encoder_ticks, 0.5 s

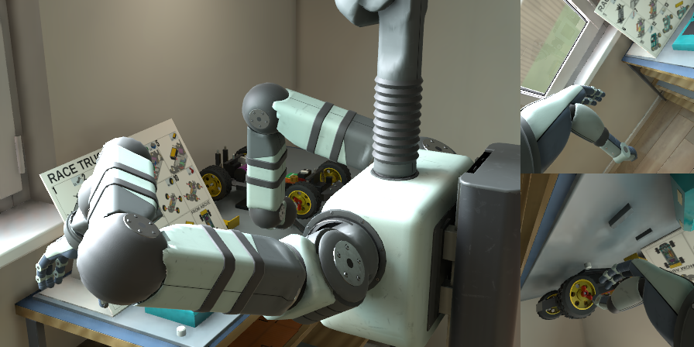R joints 114 -11 -7 116 55 24 -38, 454 -436 83, 1 -100 -2, 80 2 -60, 21, tips 12 23 104, 21 56 105, 5 56 105, -8 34 51. L joints 146 64 58 129 69 -1 -36, 442 260 213, 0 1 -100, -98 17 1, 81, tips 13 16 99, 17 -95 101, 4 -96 102, -11 -96 99. Torso joints 677. Base. Camera -297 1013 772, 46 -82 -35, -87 -49 -1
3350,1921,1968,3372,2678,2317,1611,21,12,23,104,21,56,105,5,56,105,-8,34,51,3708,2780,2713,3514,2833,2042,1634,81,13,16,99,17,-95,101,4,-96,102,-11,-96,99,677,0,0,2048

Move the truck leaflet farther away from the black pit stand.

3361,1920,1974,3376,2680,2312,1607,21,12,22,104,20,57,105,5,57,105,-8,34,55,3709,2779,2714,3513,2834,2040,1634,81,13,16,99,18,-96,100,3,-97,101,-10,-96,99,677,0,0,2048
